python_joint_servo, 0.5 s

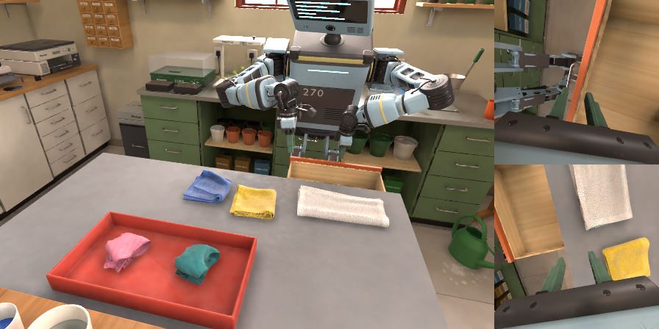R joints 97 29 -67 97 80 -96 -27, 520 -104 969, 4 17 -98, 100 1 4, 44. L joints 117 26 -125 134 -96 60 15, 236 112 827, -26 0 -97, 97 0 -26, 31. Torso joints 435. Base. Camera 1545 -48 1476, -84 -18 -50, -22 97 2
right.servo_j([1.696, 0.510, -1.172, 1.687, 1.391, -1.679, -0.475])
right.gripper.move(0.044)
left.servo_j([2.038, 0.452, -2.177, 2.333, -1.677, 1.040, 0.255])
left.gripper.move(0.031)
torso.move(0.435)
base.move(0.000, 0.000, 0.000)

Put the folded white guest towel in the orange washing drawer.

right.servo_j([1.678, 0.436, -1.213, 1.630, 1.316, -1.640, -0.458])
left.servo_j([2.151, 0.622, -2.132, 2.131, -1.454, 1.142, -0.171])
left.gripper.move(0.034)
